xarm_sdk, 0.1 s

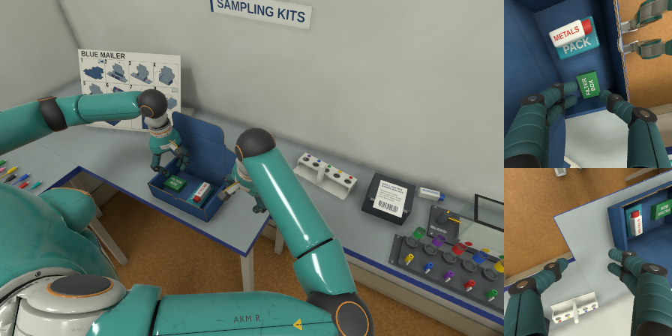R 430 -226 157, 16 22 -96, 26 93 25, 59, tips 0 -39 145, 12 38 147, -12 37 146. L 456 52 100, 0 0 -100, -95 32 0, 32, tips 0 25 146, 12 -23 147, -12 -24 147. Base. Camera 63 -462 724, 59 35 -72, 50 -87 -1
right.set_servo_cartesian([429.8, -226.0, 157.1, 165.2, 5.5, 162.9])
right.set_gripper_position(398)
right.move_thumb(0.0, -38.6, 145.5)
right.move_index(11.5, 37.5, 146.6)
right.move_middle(-11.5, 37.4, 146.5)
left.set_servo_cartesian([456.1, 51.8, 100.1, -179.7, -0.2, -108.7])
left.set_gripper_position(213)
left.move_thumb(0.0, 25.1, 145.6)
left.move_index(11.5, -23.3, 146.6)
left.move_middle(-11.5, -23.8, 147.0)
base.move(0.0, 0.0, 0.0)

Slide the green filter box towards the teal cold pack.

right.set_servo_cartesian([429.7, -225.8, 156.9, 165.2, 5.5, 162.9])
right.set_gripper_position(401)
right.move_thumb(0.0, -38.8, 145.5)
right.move_index(11.5, 37.9, 146.6)
right.move_middle(-11.5, 37.9, 146.5)
left.set_servo_cartesian([458.4, 63.0, 91.6, -181.7, -0.5, -96.7])
left.move_thumb(0.0, 25.3, 145.6)
left.move_index(11.5, -23.2, 146.5)
left.move_middle(-11.5, -23.9, 147.0)
base.move(0.0, -0.1, 0.0)
